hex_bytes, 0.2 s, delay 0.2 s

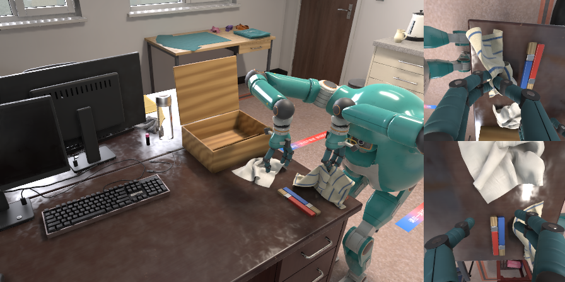R 253 703 1013, 0 100 0, 82 0 57, 69, tips 0 -44 146, 12 43 147, -12 43 147. L 441 680 974, 0 100 0, -83 0 -56, 0, tips 0 5 143, 12 -8 146, -12 -8 146. Base. Camera 810, 0 51 86, 100 -1 0

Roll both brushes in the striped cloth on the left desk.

75D80383A8008008007A480082A8008007F18008007D8800800800800800800800FFF800800800800800800800800800800800800
